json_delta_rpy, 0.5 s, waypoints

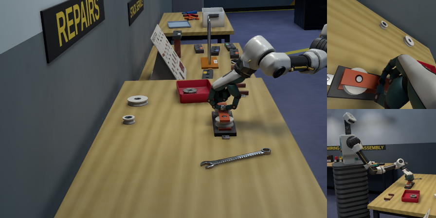R 524 -346 48, 0 1 -100, 43 -90 0, 3, tips 17 33 106, 19 59 108, 7 44 65, -10 41 58, -21 40 52. Base. Camera 1541 541 534, -62 -71 -33, -75 66 -4

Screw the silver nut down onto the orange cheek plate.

{"arm": {"position": {"x": -0.7, "y": 1.4, "z": -0.2}, "rotation": {"roll": -0.5, "pitch": 0.3, "yaw": -40.0}, "grip": 0.00, "thumb": {"thumb_x": 0.5, "thumb_y": 7.5, "thumb_z": -3.5}, "index": {"index_x": 1.0, "index_y": -9.2, "index_z": -4.1}, "middle": {"middle_x": 0.0, "middle_y": 0.5, "middle_z": -2.0}, "ring": {"ring_x": -0.1, "ring_y": 0.3, "ring_z": -0.4}, "little": {"little_x": -0.3, "little_y": 1.6, "little_z": -1.5}}, "base": {"forward": -0.5, "left": -0.6, "turn_left": 0.1}}
